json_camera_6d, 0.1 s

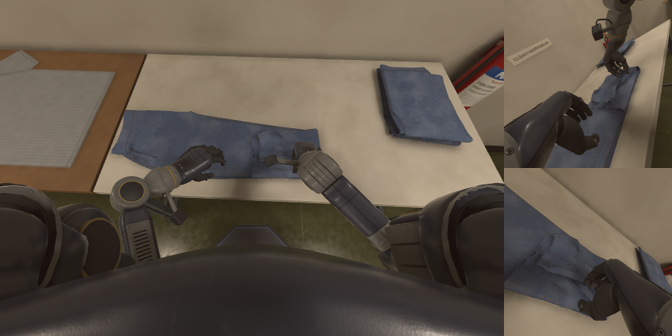R 143 -12 625, 0 40 91, 18 -90 40, 27, tips 15 26 125, 21 68 125, 4 68 125, -13 68 122, -28 70 109. L -110 2 575, 30 10 95, -65 75 12, 36, tips 15 -21 124, 21 -72 125, 4 -72 125, -12 -72 122, -27 -74 109. Base. Head 0 66. Camera 1459, 0 -41 -91
{"right": {"position": [0.143, -0.012, 0.625], "rotation": [-0.984, -0.165, 0.069, 0.178, -0.900, 0.398], "gripper": 0.027, "thumb": [0.015, 0.026, 0.125], "index": [0.021, 0.068, 0.125], "middle": [0.004, 0.068, 0.125], "ring": [-0.013, 0.068, 0.122], "little": [-0.028, 0.070, 0.109]}, "left": {"position": [-0.110, 0.002, 0.575], "rotation": [0.702, 0.652, -0.288, -0.648, 0.752, 0.123], "gripper": 0.036, "thumb": [0.015, -0.021, 0.124], "index": [0.021, -0.072, 0.125], "middle": [0.004, -0.072, 0.125], "ring": [-0.012, -0.072, 0.122], "little": [-0.027, -0.074, 0.109]}, "base": [0.000, 0.000, 0.000], "head": [0.000, 1.152]}

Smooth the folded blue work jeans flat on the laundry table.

{"right": {"position": [0.139, -0.002, 0.633], "rotation": [-0.971, -0.220, 0.092, 0.239, -0.888, 0.394], "gripper": 0.027, "thumb": [0.015, 0.026, 0.125], "index": [0.021, 0.068, 0.126], "middle": [0.004, 0.068, 0.125], "ring": [-0.013, 0.069, 0.122], "little": [-0.028, 0.071, 0.109]}, "left": {"position": [-0.110, 0.002, 0.575], "rotation": [0.702, 0.652, -0.287, -0.648, 0.752, 0.123], "gripper": 0.035, "thumb": [0.015, -0.021, 0.125], "index": [0.021, -0.073, 0.126], "middle": [0.004, -0.072, 0.125], "ring": [-0.012, -0.073, 0.123], "little": [-0.028, -0.074, 0.109]}, "base": [0.000, 0.000, 0.000], "head": [0.000, 1.151]}
